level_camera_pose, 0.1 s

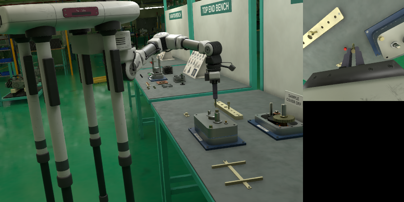R 276 357 1478, 1 100 0, -16 1 -99, 12. Base. Camera 1309, -2 23 97, 100 9 0
R569589619501600500484501401012 B500500500

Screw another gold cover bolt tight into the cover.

R560587611500600500510500401000
